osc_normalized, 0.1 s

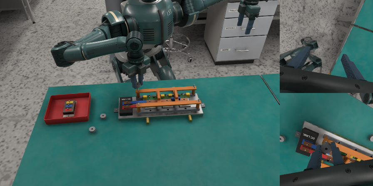R 364 -260 112, 0 0 -100, -18 98 0, 24. L 362 339 207, 0 -3 -100, 92 -38 1, 80. Base. Camera 1084 -616 780, -66 34 -67, 49 87 -4

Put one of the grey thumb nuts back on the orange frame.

[0.000, 0.000, -0.006, 0.000, 0.000, 0.000, 0.74, 0.000, 0.000, 0.000, 0.000, 0.000, 0.000, -0.46, 0.000, 0.000, 0.000]
